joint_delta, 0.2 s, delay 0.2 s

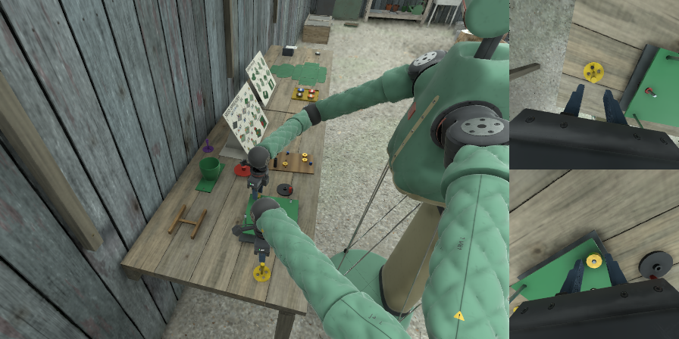R joints 51 21 -73 102 54 -97 87, 661 69 69, 0 0 -100, -24 -97 0, 40. L joints 70 74 -93 125 72 -74 58, 566 396 140, 0 -1 -100, 9 -100 1, 36. Torso joints 811. Base. Camera 484 890 944, 17 -73 -66, -97 -24 2

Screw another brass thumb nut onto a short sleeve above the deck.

R516568488579532501348500 L500500500501500500501500 B500500500
